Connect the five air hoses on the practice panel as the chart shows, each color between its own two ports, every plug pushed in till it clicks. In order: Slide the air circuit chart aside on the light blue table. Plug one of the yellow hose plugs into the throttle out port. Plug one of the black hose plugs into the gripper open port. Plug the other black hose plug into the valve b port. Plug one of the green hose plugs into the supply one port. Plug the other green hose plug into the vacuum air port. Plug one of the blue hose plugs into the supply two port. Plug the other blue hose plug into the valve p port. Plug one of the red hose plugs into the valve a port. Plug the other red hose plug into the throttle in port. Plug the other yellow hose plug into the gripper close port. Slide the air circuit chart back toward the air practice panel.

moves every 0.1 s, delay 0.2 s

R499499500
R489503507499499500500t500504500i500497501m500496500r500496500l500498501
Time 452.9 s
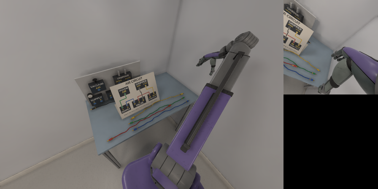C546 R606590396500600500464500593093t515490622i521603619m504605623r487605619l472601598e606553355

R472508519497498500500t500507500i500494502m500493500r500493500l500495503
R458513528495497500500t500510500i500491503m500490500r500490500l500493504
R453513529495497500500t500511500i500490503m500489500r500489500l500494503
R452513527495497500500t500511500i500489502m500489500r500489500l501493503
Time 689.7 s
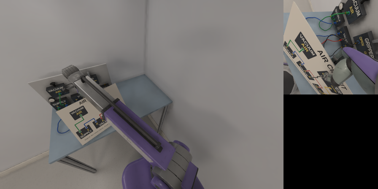C546 R407635367551584481431553549032t515522622i521570624m504568623r488567619l471570608e423584351

Rt500502500
Rt500503500
Rt500502500
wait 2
R498486504
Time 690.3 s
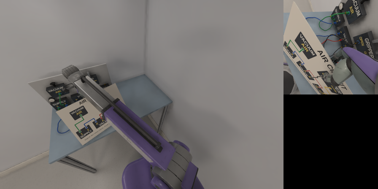C546 R407635367551584481431553549034t515523622i521572623m504572623r488573619l472574608e423584351

R493474508500500501500
R486467507501503503500
R479469501502506505500
R472474492504510509500
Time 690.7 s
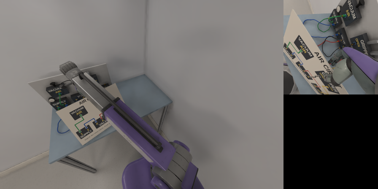C546 R405628369550584480431553549034t515523622i521572623m504572623r488573619l472574608e421579353

R466481485505513511500
R464485481506514512500
R462488480506515512500
R461490480506515512500
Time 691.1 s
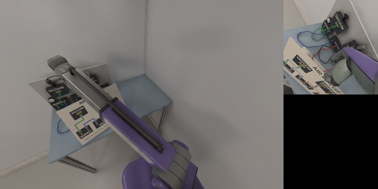C546 R390619365534592479434539564034t515523622i521572623m504572623r488573619l472574608e414570347

R458492480506516511500
R457495482507517509500
R456499483507517507500
R455502484506517506500
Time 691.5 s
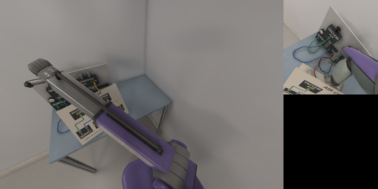C546 R373616357517597482446524581034t515523622i521572623m504572623r488573619l472574608e404569335

R455504485505518505500
R455504485505518505500
R458504486505516504500
R473503490504511503500
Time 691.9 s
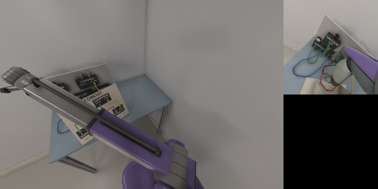C546 R356617352507599486464516592034t515523622i521572623m504572623r488573619l472574608e391570327

R490500496
hold
hold
hold
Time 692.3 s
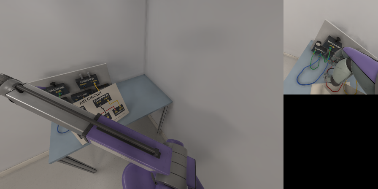C546 R346618349503599490475510596034t515523622i521572623m504572623r488573619l472574608e379572321

Rt500499500i500502500m500499500
Rt499492502i499510500m500492497r500496499l500499500
Rt499481502i497521499m501480488r500481492l502488499
Rt500473501i496527496m501471477r502469479l506470489
Rt501476499i496522495m502473469r503465465l509462472
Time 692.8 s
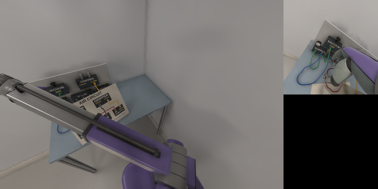C546 R346618349503599490475510596038t515519623i520577623m504568622r488571619l472573608e379572321

Rt501483498m501484476r504476467l507471466
Rl505486473
Rm501498494l502497487
Rl502499495
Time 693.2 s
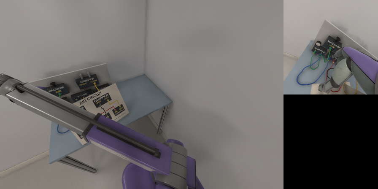C546 R346618349503599490475510596063t515492623i516602619m506538591r491533584l480534580e379572321

R500508497500498499500t500503500i500497501r500500498l501500498
R499523493501495498500t500507500i500494502
R497536489502493498500t500510500i500491503
R497540488502492498500t499511500i499490502
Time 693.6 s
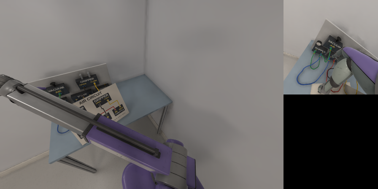C546 R346621349504599490473511596063t515492622i516602619m507537587r492531579l482532571e379573320

R497540488502492498500t499510497i499489496
R498539489502493499500t500511490i500490491
R499538490501493499500t501510487i501490486
R500536492501494499500t501509488i502490487
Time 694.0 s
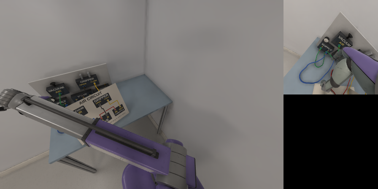C546 R344637344508599493463509593043t515505621i515589620m507537587r492532578l482532571e378587316

R501533493501495499500t501509492i501490492
R503531494501496500500t501509494i501490496
R504530494500496500500t501510496i501491499
R504529495500497500500t501511497
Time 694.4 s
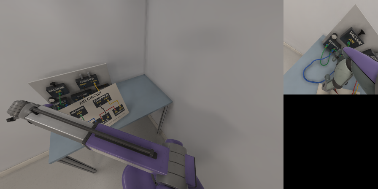C546 R344652341510599496456508590025t516517607i517576606m507537587r492532578l482532571e379601313

R504528496500497500500i501495500
R505527496t500503500i500496500
R505527496500498500500
R505526496500497500500t501500500
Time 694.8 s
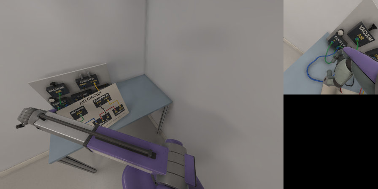C546 R345664339510599496452508587009t517528604i518568605m507537587r492532578l482532571e381611312

R505526497500497500500t500502500
R505525497500498501500t500500499i500497499l501500499
R504520498500498501500t500504498i501493497m500498497r500499496l501500497
R502511498t500500499i500500499m499500500r499500500l501500500
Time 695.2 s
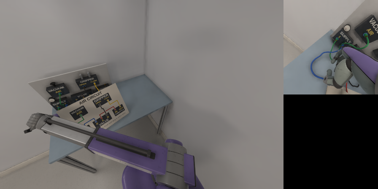C546 R347675338511599497449508586007t518529604i518566605m507537587r492532578l482532571e383621311

Rt500501500i500502500l500500501
R501500500
Rt500500501m500500501
hold
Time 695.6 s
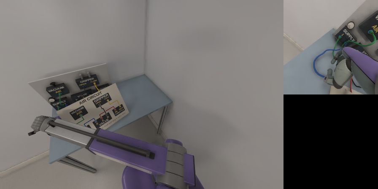C546 R347680337510599497448508585005t517530603i518564604m506536586r491531578l482532570e385626310

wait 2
R505514495500503500500
R510528491500505500500
R510533490500505500500
R509529493500504500500
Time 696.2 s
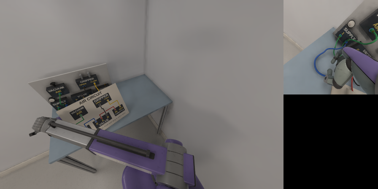C546 R348683336510599497450508586006t517530604i518565604m506536587r491532578l481532571e385628310

R505522496
R503515499
R501508500
hold
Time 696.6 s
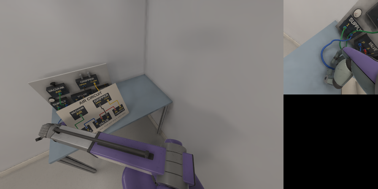C546 R351695334510599496454508588006t517530604i518565604m506536587r491532578l481532571e387638306

Ri499502502
R501502499t500503500i500499502
Rt500505500i500497502
hold
Rt500504500i500497501
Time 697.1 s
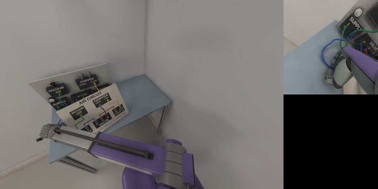C546 R351695334509600497454507588004t517531604i518564603m506536587r491532578l481532571e387640306

Ri500497501
Rt500502500i500497501
Rt500502500i500497501
Rt500503500i500497500
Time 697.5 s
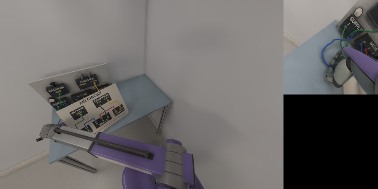C546 R351695334509600497454507588000t517536604i519558603m506536587r491532578l481532571e387640306

Rt500503500i500496500
Rt500503500
Rt500503501i500496500
Rt500498500
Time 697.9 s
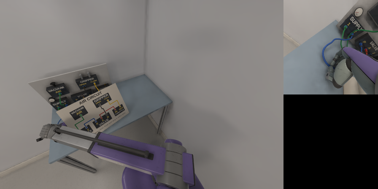C546 R351695334509599496454507588000t517539604i519554603m506536587r491532578l481532571e387640306

Ri501496499
Rt501501499i501498498m500500499r501500499
Rt501505498i501497497m500499497r501499496l501500498
Rt501508497i501495496m500498496l502499496
Rm500498496r500499496
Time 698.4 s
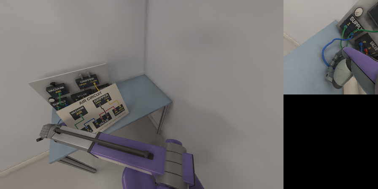C546 R351696334509599496454508588000t518538603i520553602m506536587r491532578l481532571e387640306

Rm500498496r500499496l502500496
Rm501498496r500499496l502500496
Rm501499496r500499496l502500496
Rm501499496r500499496l501499496
Rm500499496r500499496l501499496
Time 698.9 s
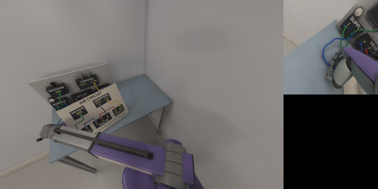C546 R351696334509599496454508588000t518539603i520553602m506533581r492530573l483531565e387640306

R499496502500500499500m500499496r500499496
R498491504501500498500m500499496r500499496l500500497
R499483505502501496500m500499496r500499496
R502478503503502494500r500500496
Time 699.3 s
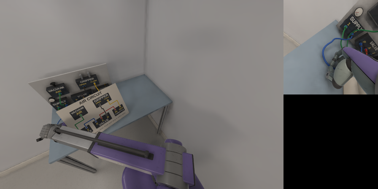C546 R351695334510599496454508588000t518539603i520554603m507532576r492529569l484530560e386640307

R509480499503503492500m500500497l500501499
R517488495504503492500r500500497
R521498494504504492500m500501498r500500497
R521506494503504493500
